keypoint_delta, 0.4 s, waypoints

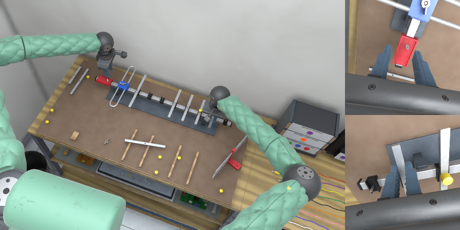R 281 1333 770, 1 100 0, -94 1 34, 11. L -228 1282 997, 1 100 0, -26 0 -97, 36. Camera 1455, 6 86 51, 100 -7 0

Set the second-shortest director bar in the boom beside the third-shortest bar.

R500503500491500504511500497 L422520544504499498492499501
